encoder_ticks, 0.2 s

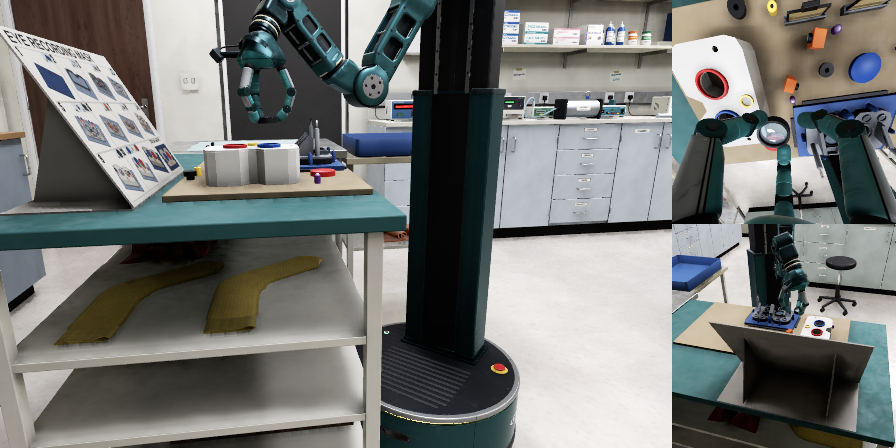R joints 32 24 114 25 -104 156, 466 -187 997, 0 1 -100, -99 -11 0, 44, tips 0 -31 153, 23 13 152, -28 16 152. Torso joints 717. Base. Camera 1154 508 1014, -78 -58 -26, -59 80 -1
2412,2324,3348,2330,865,3818,44,0,-31,153,23,13,152,-28,16,152,717,0,0,2048

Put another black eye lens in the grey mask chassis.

2501,2266,3452,2347,807,3835,29,0,-28,152,24,14,152,-23,13,151,717,0,0,2048
